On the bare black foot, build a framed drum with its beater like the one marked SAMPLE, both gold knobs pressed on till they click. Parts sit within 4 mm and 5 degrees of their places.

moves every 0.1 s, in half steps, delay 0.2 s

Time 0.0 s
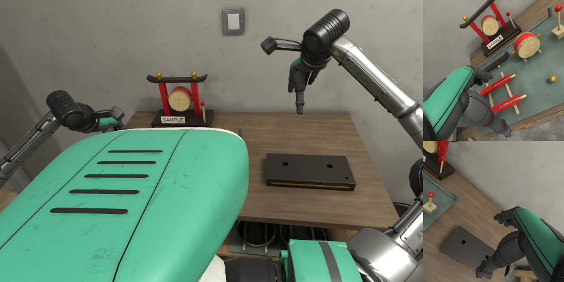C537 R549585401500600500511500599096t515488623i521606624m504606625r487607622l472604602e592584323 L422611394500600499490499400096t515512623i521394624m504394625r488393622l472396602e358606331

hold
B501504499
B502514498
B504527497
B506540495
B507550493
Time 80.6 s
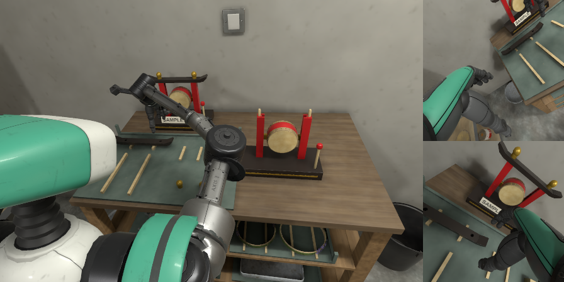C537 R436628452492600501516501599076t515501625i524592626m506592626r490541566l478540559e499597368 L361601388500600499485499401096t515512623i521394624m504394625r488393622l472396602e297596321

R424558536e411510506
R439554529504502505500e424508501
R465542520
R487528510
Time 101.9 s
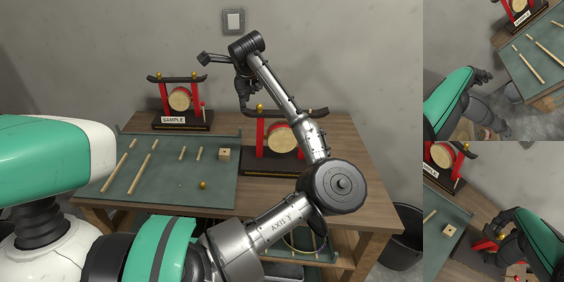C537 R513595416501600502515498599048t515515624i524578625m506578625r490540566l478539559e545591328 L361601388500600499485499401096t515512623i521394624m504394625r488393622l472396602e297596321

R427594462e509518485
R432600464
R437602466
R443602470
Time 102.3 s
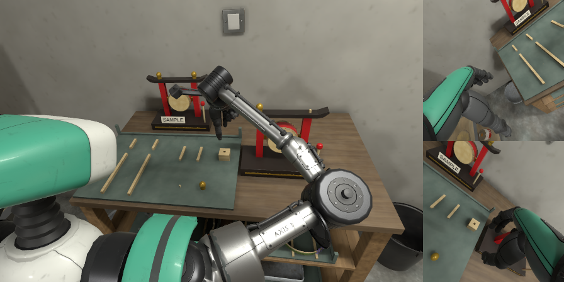C537 R498609407501600501516499599049t515515624i524578625m506578625r490540566l479539559e547595325 L361601388500600499485499401096t515512623i521394624m504394625r488393622l472396602e297596321

R449598474
R457588477
R465578480
R480556489
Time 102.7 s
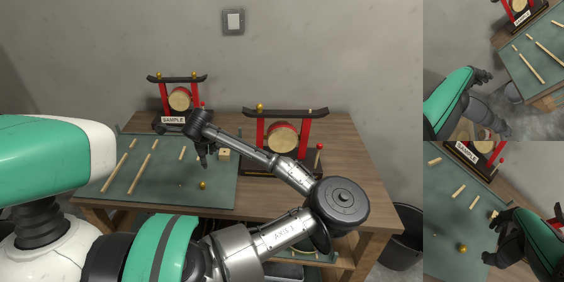C537 R484633400501600500516500599049t515515624i524578625m506578625r490540566l479539559e547601325 L361601388500600499485499401096t515512623i521394624m504394625r488393622l472396602e297596321

R491534495
R499514498
R500504500
R500500500
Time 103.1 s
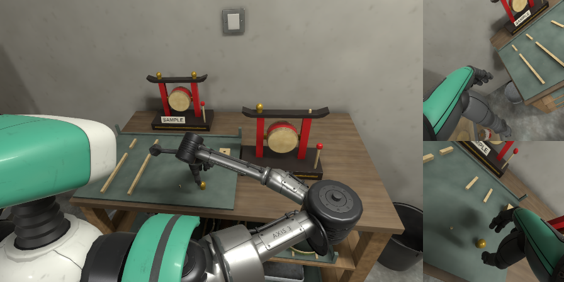C537 R479646397500600500515500599049t515515624i524578625m506578625r490540566l479539559e547605327 L361601388500600499485499401096t515512623i521394624m504394625r488393622l472396602e297596321

hold
R500502500t500503500i500497500m500497500
R502520499501500502500t500505500i500495500m500495500
R503538501t500505500i500495500m500495500e503506492
R503544501t500504500i500495500m500495500
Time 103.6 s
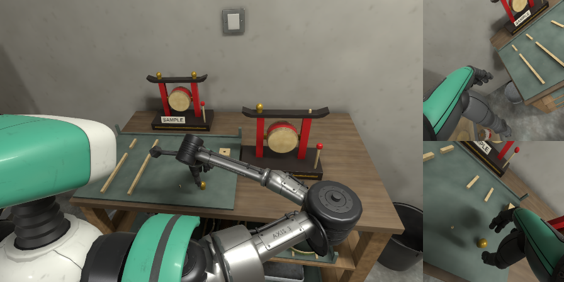C537 R479647397500600500515500599046t515516624i524577625m506577625r490540566l479539559e547606327 L361601388500600499485499401096t515512623i521394624m504394625r488393622l472396602e297596321

R500538500502500499500t500504500i500495500m500495500
R499524498t500504500i500495500m500495500
Rt500504500i500495500m500495500
Rt500504500i500495500m500495500
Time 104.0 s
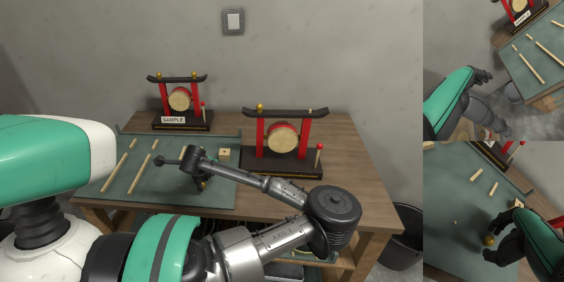C537 R479655397500600500515500599034t515522624i524570625m506570625r490540566l479539559e547608325 L361601388500600499485499401096t515512623i521394624m504394625r488393622l472396602e297596321

Rt500504500i500495500m500495500
Rt500504500i500495500m500495500
R500500500t500504500i500495500m500495500
Rt500505500i500495500m500495500
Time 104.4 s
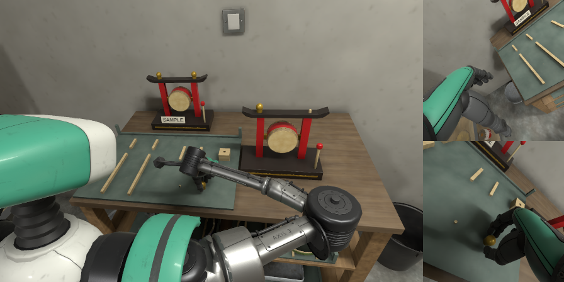C537 R479656397500600501515499599023t515526624i524564625m506564625r490540566l479539559e547608325 L361601388500600499485499401096t515512623i521394624m504394625r488393622l472396602e297596321

Rt500505500i500495500m500495500
Rt500502499i500498499m500499499
Rt501507498i499497498m500497498r500501499l500500499
Rt501512496i499495498m500496497r500500497l500500497
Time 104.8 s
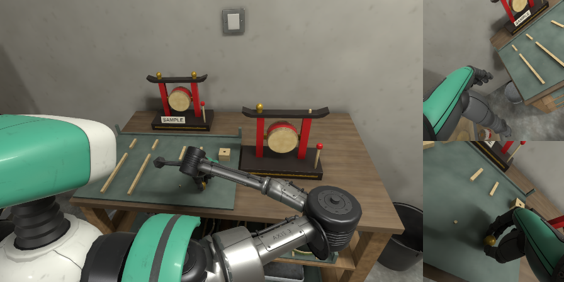C537 R479656398500600501515499599016t515528625i524560626m506560626r490540566l479539559e547608325 L361601388500600499485499401096t515512623i521394624m504394625r488393622l472396602e297596321

Rt501514496i499494498m500495497
R500498500i499493498m500494498r500500497l501501497
R500488500r500500497l501501498
R502474499t501512497r500500497l501501498
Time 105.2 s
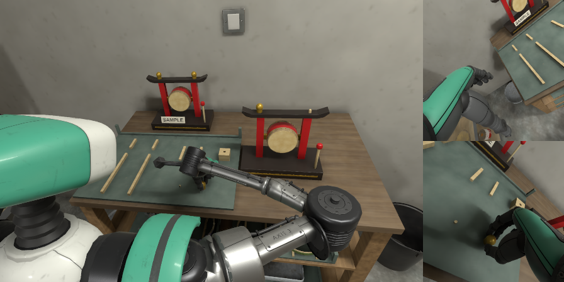C537 R479656397500600501515499599015t515530624i524560625m506560625r490540563l479539557e547608325 L361601388500600499485499401096t515512623i521394624m504394625r488393622l472396602e297596321

R512450501r500500497l500500498
R526428504
R546414506r500501497l500500498
R566410510
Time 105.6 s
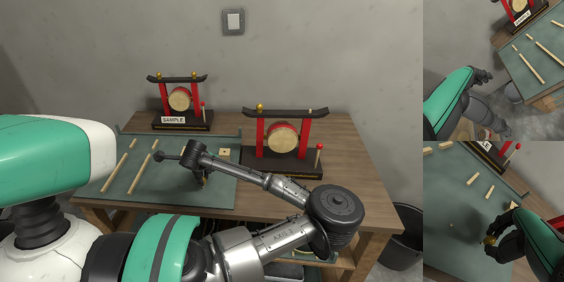C537 R481648398500600501515499599015t515530624i524560625m506559625r490540560l479540554e547606325 L361601388500600499485499401096t515512623i521394624m504394625r488393622l472396602e297596321

R582408512
R589406513r499501499l500501499
R592408514e507474466
R594412515e503478477
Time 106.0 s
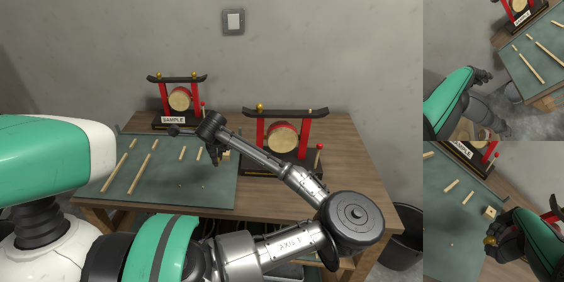C537 R495629400500600501515499599015t515530624i524560625m506559625r490541557l479540552e550602317 L361601388500600499485499401096t515512623i521394624m504394625r488393622l472396602e297596321

R599416518r500501499l500501499
R603424520
R606430523
R608436527500500500500
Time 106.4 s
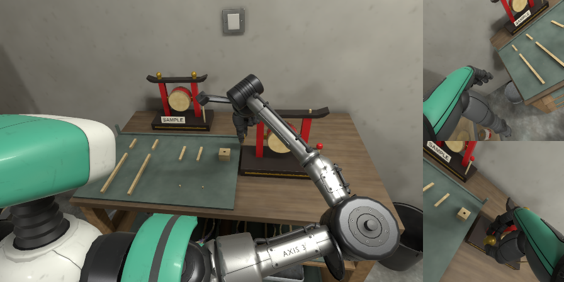C537 R516611404500600501515499599015t515530624i524560625m506559625r490542556l478542551e551598312 L361601388500600499485499401096t515512623i521394624m504394625r488393622l472396602e297596320

R611446530
R614456535
R617468543499502498500e487480541
R614480546e482476547
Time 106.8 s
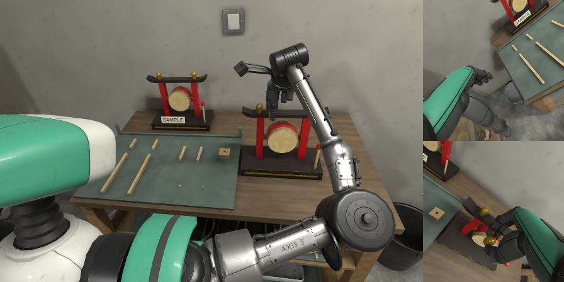C537 R539598410499600500515500599015t515530624i524560625m506559625r490542556l478542551e550596315 L361601388500600499485499401096t515512623i521394624m504394625r488393622l472396602e297596320

R604492544
R587506538
R555518526
R525520513501500497500
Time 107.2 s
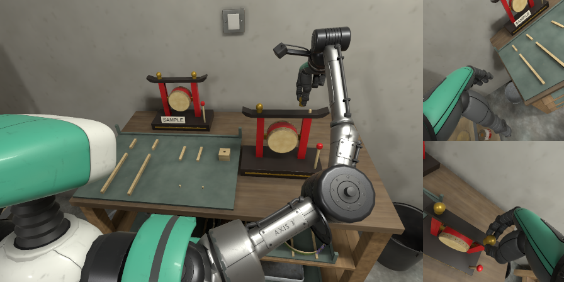C537 R562595419499600499516501599015t515530624i524560625m506559625r490542556l478542551e546591325 L361601388500600499485499401096t515512623i521394624m504394625r488393622l472396602e297596320

R509514505
hold
hold
hold
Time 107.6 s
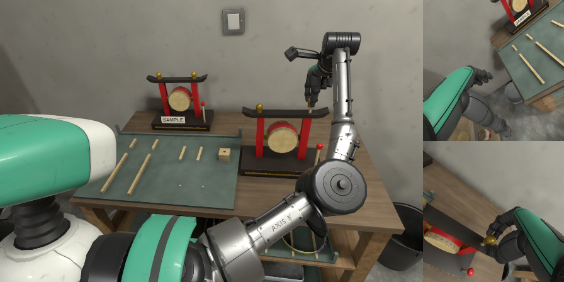C537 R568598422499600500515500599015t515530624i524560625m506559625r490542556l478542551e545591329 L361601388500600499485499401096t515512623i521394624m504394625r488393622l472396602e297596320

R499502498
R501506497502500499500
R501508497t502512497i498493498r500501500
R501510497502500499500
R500512500
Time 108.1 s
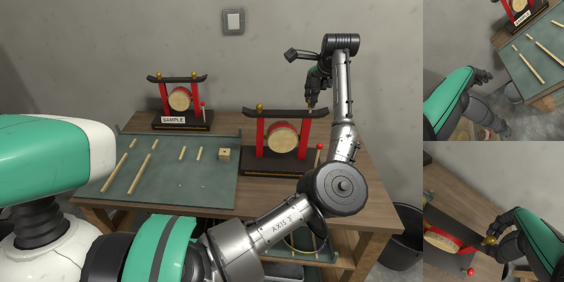C537 R568599421500600500516500599015t515530624i524560625m506559625r490542556l478542551e545592328 L361601388500600499485499401096t515512623i521394624m504394625r488393622l472396602e297596320

R500512500
R500510500
R500510500
R500510500
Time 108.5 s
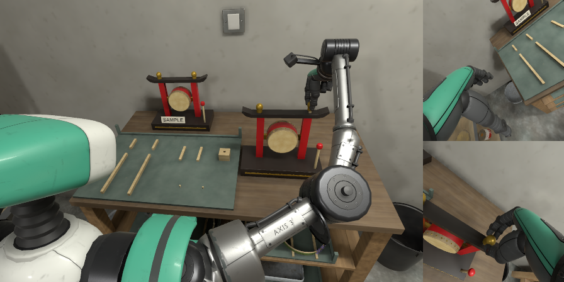C537 R568601421500600501516499599015t516530624i524560625m506559625r490543556l478542551e546593326 L361601388500600499485499401096t515512623i521394624m504394625r488393622l472396602e297596320

hold
R499504498
hold
R500500500
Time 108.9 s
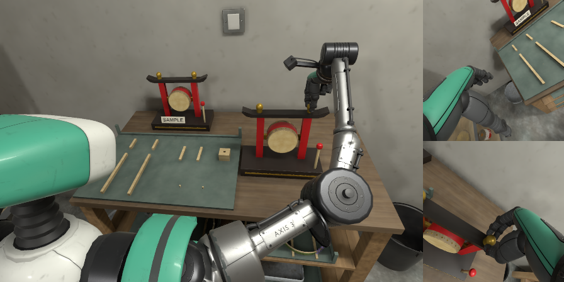C537 R568603421500600501516499599015t516530624i524560625m506559625r490543556l478542551e547594326 L361601388500600499485499401096t515512623i521394624m504394625r488393622l472396602e297596320

hold
hold
hold
hold
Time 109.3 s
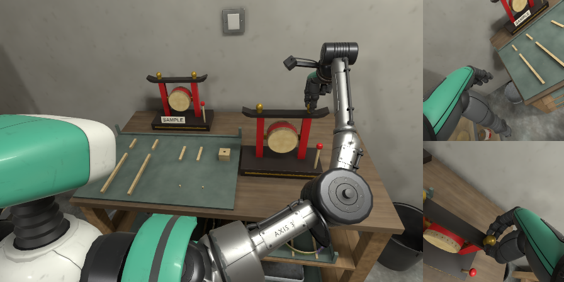C537 R568603421500600501516499599015t516530624i524560625m506559625r490543556l478542551e547594326 L361601388500600499485499401096t515512623i521394624m504394625r488393622l472396602e297596320

hold
R502498499t501510497i499495498m500496498
Rt500504499i500498499m500498499
R500496500t500499500i500501500m500501500
Rt500499500i500501500m500501500
R500496500t500498500i500502500m500502500
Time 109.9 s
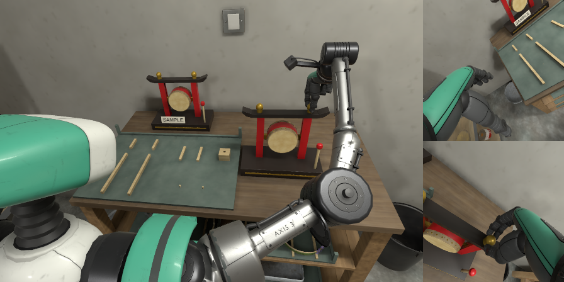C537 R568603421500600501516499599015t516529624i524560625m506559625r490543556l478542551e546594326 L361601388500600499485499401096t515512623i521394624m504394625r488393622l472396602e297596320

R500494500t500498500i500502500m500502500
R500482500t500495500i500506500m500506500r500500501l500500501
R500472500i500507500m500508500r500497503l500498504
R500472500498500501500t500499500r500498506l500499503
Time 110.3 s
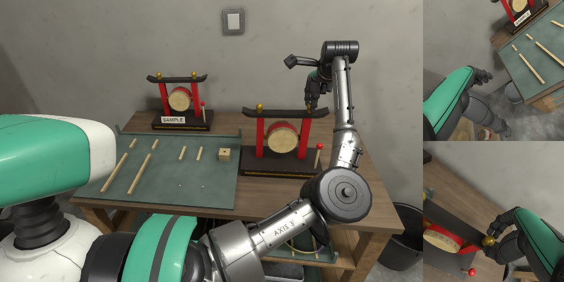C537 R568601421500600501516499599021t516526624i524563625m506562625r490543556l478542551e546594326 L361601388500600499485499401096t515512623i521394624m504394625r488393622l472396602e297596320

R500480500r500499504l501498505
R500490500r500500503l500500503
R502496499r500500502l500500503
Rr500500502l500500502
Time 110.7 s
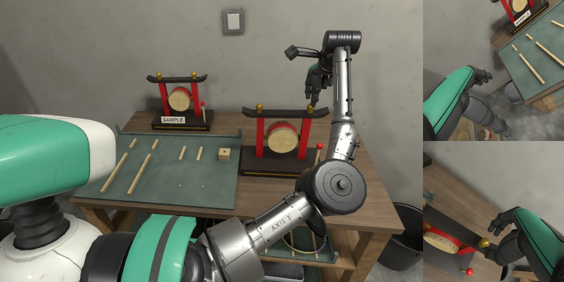C537 R568597421500600500515500599030t516524624i524569625m506569625r490541561l478540555e545591329 L361601388500600499485499401096t515512623i521394624m504394625r488393622l472396602e297596320

Rt499500500r500500502
Rt499503500i500497500m500497500r500500503l501499502
Rt500505500i500495500m500495500
R500500500500498500500i500495500m500495500
Rt500504500i500495500m500495500
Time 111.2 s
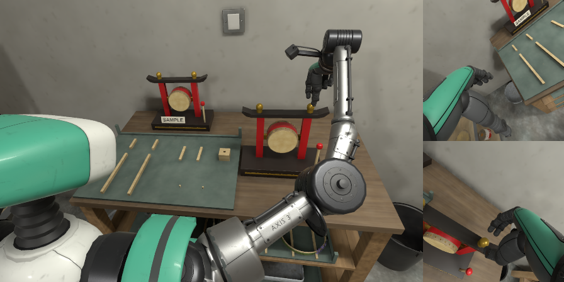C537 R568596421500600500516500599027t515526624i524568625m506568625r490541565l478539559e544591329 L361601388500600499485499401096t515512623i521394624m504394625r488393622l472396602e297596320

Rt500504500i500495500m500495500
R499500498t500504500i500495500m500495500
R499502498t500504500i500494500m500495500
Rt500504500i500494500m500495500
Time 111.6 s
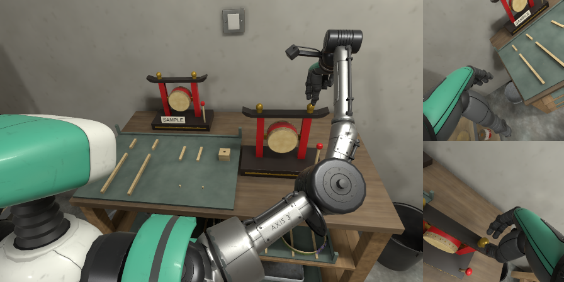C537 R568597421500600500515500599015t515531624i524561626m506561625r490541566l479539559e544591329 L361601388500600499485499401096t515512623i521394624m504394625r488393622l472396602e297596320

Rt500504500i500494500m500495500
R500502500t500504500i500494500m500495500
Rt500504500m500495500
R500502500t499504500
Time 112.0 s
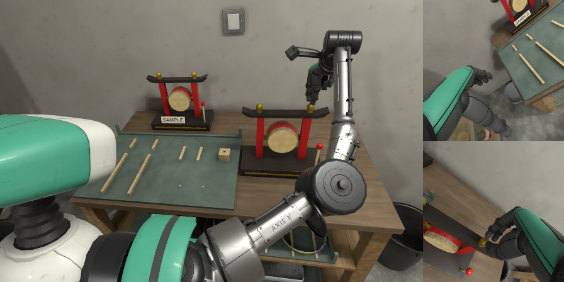C537 R568597421500600500515500599004t516536624i524554626m506555626r490541566l479539559e545591329 L361601388500600499485499401096t515512623i521394624m504394625r488393622l472396602e297596320

R502504499t499505500
R504510498t500501499i499498499m500498499
R504514498t501507497i498496498m499496498r500500499l500500499
R504518498t501513495i498493497m499493496r500500497l500500497
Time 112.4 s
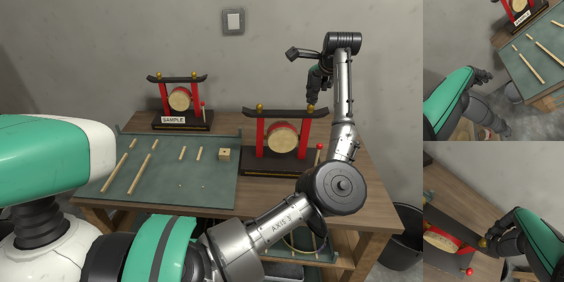C537 R568598421500600500515500599000t515541625i524551626m507551626r490541566l479539559e545591329 L361601388500600499485499401096t515512623i521394624m504394625r488393622l472396602e297596320

R506522499i498492497m499493497l501500497
Rt501507498i499494498m500496499r500500497
Rr500500497l500501498
R505520502r500501498
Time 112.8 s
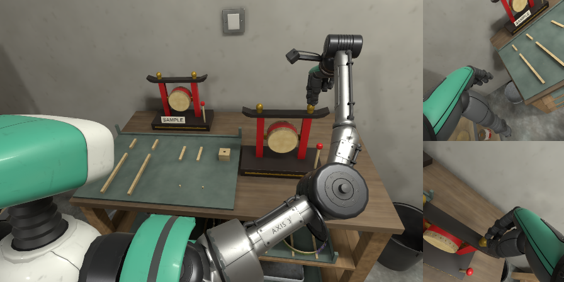C537 R569599421500600502515498599000t515541624i524551626m506548624r490541563l479539557e545592328 L360601387500600499485499401096t515512623i521394624m504394625r488393622l472396602e297596320

hold
R505518502m500498498
R501504502t500499499i500502500m500505500r500500501l500500501
R497484503t500486501i501515502m501517501r500500502l501499503
R498464501t500479501i501523501m501526501
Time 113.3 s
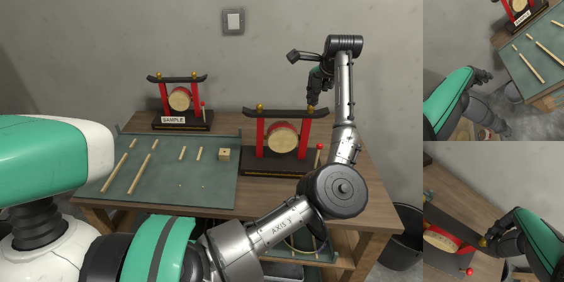C537 R569599421500600501515499599000t515541624i525550625m506549625r490541561l478540555e545592328 L360601387500600499485499401096t515512623i521394624m504394625r488393622l472396602e297596320

R498446495t500479501i501522500m500521500r500500502l500499503
R488432477i498513499m499513500r500500502
R474430457i498506499
R460448434r500500502
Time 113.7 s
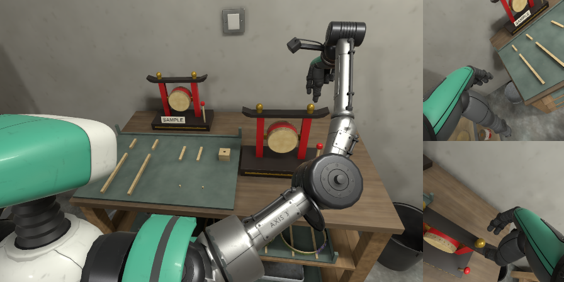C537 R569592421500600500515500599034t515522625i525571627m507572626r490541563l479539558e543589331 L361601388500600499485499401096t515512623i521394624m504394625r488393622l472396602e297596321

R449470418r500499501e530510434
R443482409r500499501e530516424
R441484410
R450490426
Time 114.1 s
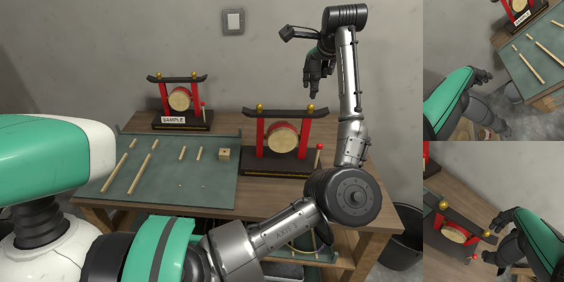C537 R559581406501600501515499599045t515517625i524577626m506577626r490541565l478539559e547588322 L361601388500600499485499401096t515512623i521394624m504394625r488393622l472396602e297596320

R462492444
R480496469
hold
hold
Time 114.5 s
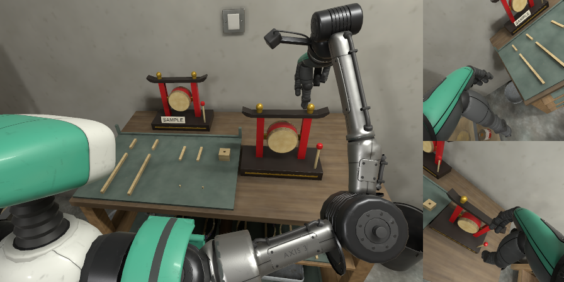C537 R550579392501600501515499599045t515517625i524577626m506577626r490540566l478539559e551591311 L360601388500600499485499401096t515512623i521394624m504394625r488393622l472396602e297596320

R498500501498500501500
hold
hold
hold
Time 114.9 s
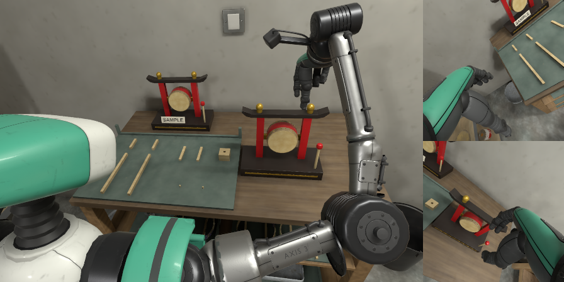C537 R549579391500600500515500599045t515517625i524577626m506577626r490540566l478539559e551591310 L361601388500600499485499401096t515512623i521394624m504394625r488393622l472396602e297596320

hold
hold
hold
hold
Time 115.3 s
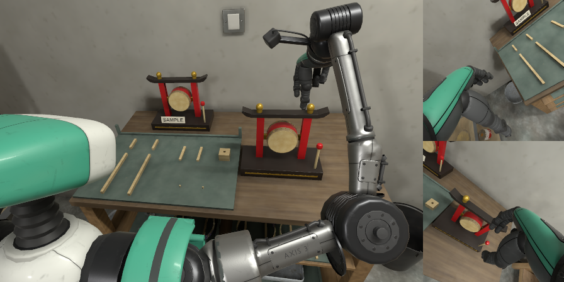C537 R549579391500600500515500599045t515517625i524577626m506577626r490540566l478539559e551591310 L361601388500600499485499401096t515512623i521394624m504394625r488393622l472396602e297596320

hold
hold
hold
hold
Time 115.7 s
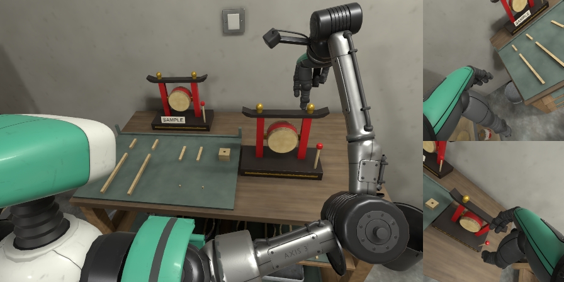C537 R549579391500600500515500599045t515517625i524577626m506577626r490540566l478539559e551591310 L361601388500600499485499401096t515512623i521394624m504394625r488393622l472396602e297596320

done
